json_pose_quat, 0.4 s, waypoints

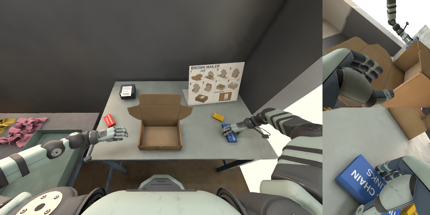R 427 -461 796, -1 -1 -100, 0 100 -1, 81, tips 12 -8 104, 18 87 105, 3 87 105, -10 87 103. L 351 198 926, 21 -60 -77, -23 73 -64, 31, tips 13 -18 105, 18 -61 105, 3 -61 106, -10 -61 102. Base. Head 0 52. Camera 129 0 1465, 61 0 -79, 0 -100 0
{"right": {"position": [0.427, -0.461, 0.796], "rotation": [0.004, -0.002, -1.000, 0.003], "gripper": 0.081, "thumb": [0.012, -0.008, 0.104], "index": [0.018, 0.087, 0.105], "middle": [0.003, 0.087, 0.105], "ring": [-0.010, 0.087, 0.103]}, "left": {"position": [0.351, 0.198, 0.926], "rotation": [0.058, -0.146, 0.929, -0.334], "gripper": 0.031, "thumb": [0.013, -0.018, 0.105], "index": [0.018, -0.061, 0.105], "middle": [0.003, -0.061, 0.106], "ring": [-0.010, -0.061, 0.102]}, "base": [0.000, 0.000, 0.000], "head": [0.001, 0.908]}

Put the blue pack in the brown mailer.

{"right": {"position": [0.428, -0.460, 0.793], "rotation": [0.003, -0.002, -1.000, 0.004], "thumb": [0.012, -0.009, 0.104]}, "left": {"rotation": [0.059, -0.146, 0.929, -0.335], "thumb": [0.012, -0.018, 0.105], "index": [0.018, -0.062, 0.106], "ring": [-0.010, -0.062, 0.102]}}
